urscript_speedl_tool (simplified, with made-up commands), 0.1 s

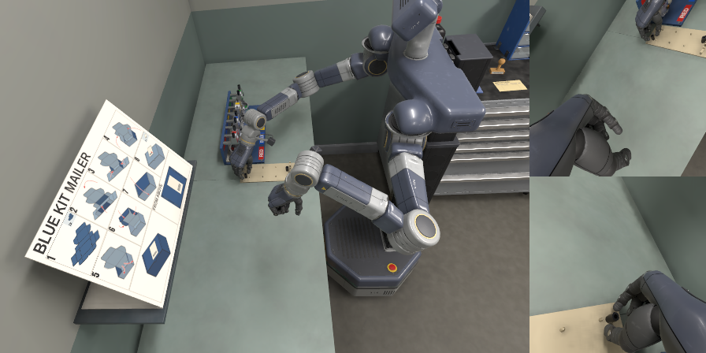R -176 1048 889, 0 100 0, -65 0 -76, 11, tips 15 28 125, 15 65 125, 7 44 74, -9 40 66, -21 39 60. L 3 833 556, 24 96 -11, 87 -26 -43, 12, tips 15 -27 124, 15 -65 125, 7 -43 74, -10 -40 66, -22 -39 60. Base. Camera 1074, -7 77 64, 100 9 0

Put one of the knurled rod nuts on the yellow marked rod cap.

right: speedl(in_tool([0.000, 0.000, 0.000, 0.00, 0.00, 0.00]), a=5)
right: rq_move(238)
right: set_thumb([-0.001, 0.062, 0.000])
right: set_index([0.006, -0.044, -0.002])
right: set_middle([0.000, 0.000, 0.000])
right: set_ring([0.000, 0.000, 0.000])
right: set_little([0.000, 0.000, 0.000])
left: speedl(in_tool([0.000, 0.000, 0.000, 0.00, 0.00, 0.00]), a=5)
left: rq_move(224)
left: set_thumb([0.000, 0.000, 0.000])
left: set_index([0.000, 0.000, 0.000])
left: set_middle([0.000, 0.000, 0.000])
left: set_ring([0.000, 0.000, 0.000])
left: set_little([0.000, 0.000, 0.000])
set_base([0.000, 0.000, 0.00])
